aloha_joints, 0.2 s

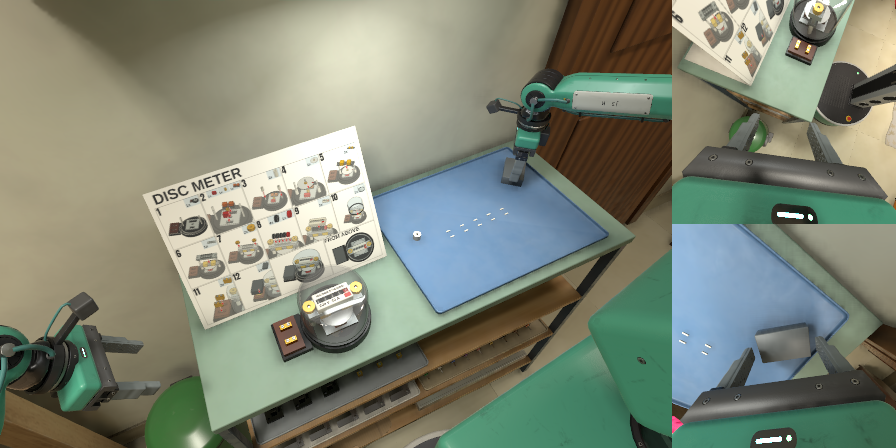R joints 104 65 -118 89 -84 75 -18, 593 -490 43, 0 0 -100, 65 -76 0, 90. L joints 116 86 -113 107 -61 78 -65, 482 433 157, 6 -50 -86, -99 -13 0, 71. Torso joints 594. Base. Camera 109 242 763, 59 -26 -76, -48 -87 -7
[2.020, 1.508, -1.977, 1.873, -1.059, 1.361, -1.127, 0.65, 1.814, 1.136, -2.061, 1.560, -1.464, 1.301, -0.321, 0.82, 0.594, 0.000, 0.000, 0.000]

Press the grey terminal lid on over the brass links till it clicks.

[2.020, 1.509, -1.976, 1.873, -1.059, 1.361, -1.127, 0.64, 1.794, 1.134, -2.063, 1.556, -1.471, 1.279, -0.320, 0.82, 0.594, 0.000, 0.000, 0.000]
